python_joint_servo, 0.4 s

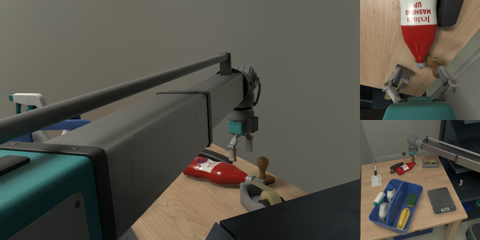R joints -45 255 255 0 -90 -71, 750 703 86, 0 0 -100, 90 45 1, 70. Torso joints 561. Camera 282 -23 400, 38 90 -24, 91 -40 -7
arm.servo_j([-0.787, 0.255, 0.255, 0.000, -1.565, -1.245])
arm.gripper.move(0.070)
torso.move(0.561)

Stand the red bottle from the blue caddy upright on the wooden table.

torso.move(0.518)
